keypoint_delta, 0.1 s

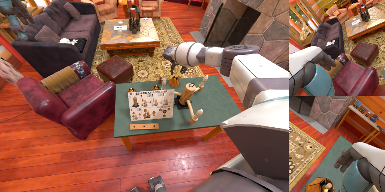R 295 709 786, 1 100 -1, 98 0 18, 72, tips 21 12 153, 34 104 155, 9 104 155. L -411 176 426, 0 100 0, 41 0 -91, 119, tips 22 14 152, 30 -130 154, 6 -130 154. Base. Camera 1511, 0 81 59, 100 0 0

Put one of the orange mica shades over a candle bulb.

R502524498503499500492500507t500501500i500500500m500499500 L500500500 B500500500
